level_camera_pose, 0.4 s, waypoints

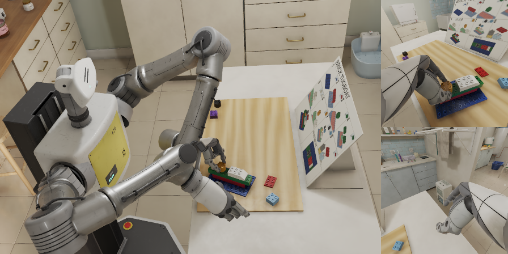R 23 965 715, 48 82 30, 53 0 -85, 33, tips 13 17 134, 16 85 135, 7 47 80, -11 43 71. L -20 1139 1025, 40 89 -22, -48 0 -88, 15, tips 15 -27 134, 17 -67 136, 7 -48 68, -11 -47 60. Camera 1216, -8 68 73, 99 11 0
R506741429548582530553500415033t500500500i500500500m500500500r500500500 L495785506540589478452500412015t500500500i500500500m500500500r500500500

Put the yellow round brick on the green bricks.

R506741429549582530552500415033i500499500 L495785506540589478452500412000t505463486i506535483
